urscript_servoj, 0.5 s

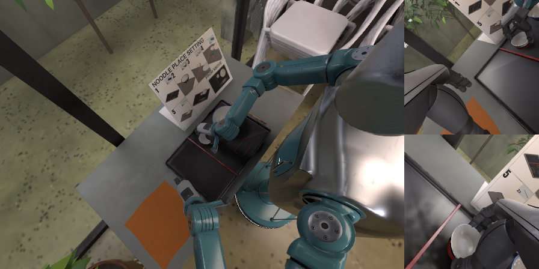R joints 63 7 -89 91 21 -91 98, 466 26 835, -1 3 -100, 98 -20 -2, 60, tips 15 10 125, 21 85 125, 4 84 126. L joints 72 87 -84 137 53 -48 40, 385 291 954, 0 0 -100, -92 38 0, 96, tips 15 12 123, 21 -106 124, 4 -106 125. Torso joints 326. Base. Camera 272 322 1681, 23 -33 -91, -89 -46 -6
servoj([1.1049, 0.1158, -1.5613, 1.5871, 0.3689, -1.5824, 1.7077]) # right
rq_move(97) # right
set_thumb([0.015, 0.010, 0.125]) # right
set_index([0.021, 0.085, 0.125]) # right
set_middle([0.004, 0.084, 0.126]) # right
servoj([1.2645, 1.5139, -1.4616, 2.3897, 0.9247, -0.8372, 0.6913]) # left
rq_move(0) # left
set_thumb([0.015, 0.012, 0.123]) # left
set_index([0.021, -0.106, 0.124]) # left
set_middle([0.004, -0.106, 0.125]) # left
set_torso([0.326])
set_base([0.000, 0.000, 0.0000])

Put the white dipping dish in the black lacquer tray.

servoj([1.0987, 0.1155, -1.5640, 1.5799, 0.3622, -1.5739, 1.7098]) # right
rq_move(90) # right
set_thumb([0.015, 0.009, 0.125]) # right
set_index([0.021, 0.086, 0.125]) # right
set_middle([0.004, 0.086, 0.126]) # right
set_base([0.000, 0.000, -0.0001])
